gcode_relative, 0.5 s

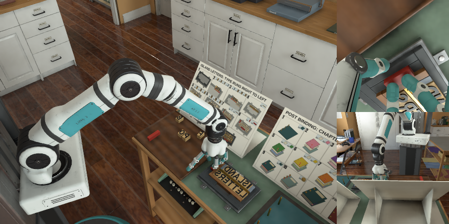R 671 -18 48, 0 -1 -100, 37 -93 1, 25, tips 0 -21 146, 111 -36 131, 12 17 147, -12 16 147, -113 -36 129. Base. Camera 287 -684 1057, 21 70 -68, 94 -33 -5

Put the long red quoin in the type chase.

G91 G1 X-12.6 Y18.0 Z25.1 A0.0 B0.0 C0.0 S27.0
M100 (middle) -1.1 -3.7 -2.3
M100 (ring) -2.1 -3.7 -2.3
